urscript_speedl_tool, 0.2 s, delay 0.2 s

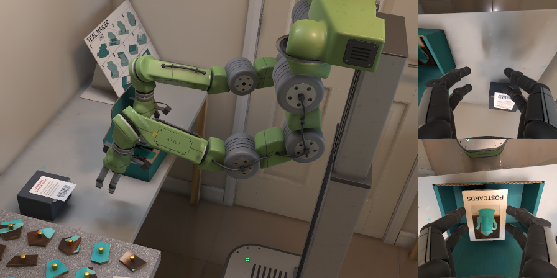R -137 1035 1360, 1 100 0, -31 0 -95, 68, tips 19 -45 146, 18 40 146, -18 40 146, -18 -44 146. L -208 1011 1113, -26 94 22, -30 14 -94, 59, tips 19 37 147, 18 -38 147, -18 -37 147, -18 38 146. Base. Camera 1135, 5 61 79, 100 -7 0

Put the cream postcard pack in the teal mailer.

speedl(in_tool([0.000, 0.000, 0.000, 0.00, 0.00, 0.00]), a=5) # right
rq_move(147) # right
set_thumb([0.000, 0.000, 0.000]) # right
set_index([0.000, 0.000, 0.000]) # right
set_middle([0.000, 0.000, 0.000]) # right
set_ring([0.000, 0.000, 0.000]) # right
speedl(in_tool([0.000, -0.002, -0.001, 0.00, 0.00, 0.00]), a=5) # left
rq_move(135) # left
set_thumb([0.000, 0.000, 0.000]) # left
set_index([0.000, 0.000, 0.000]) # left
set_middle([0.000, 0.000, 0.000]) # left
set_ring([0.000, 0.000, 0.000]) # left
set_base([0.000, 0.000, 0.00])
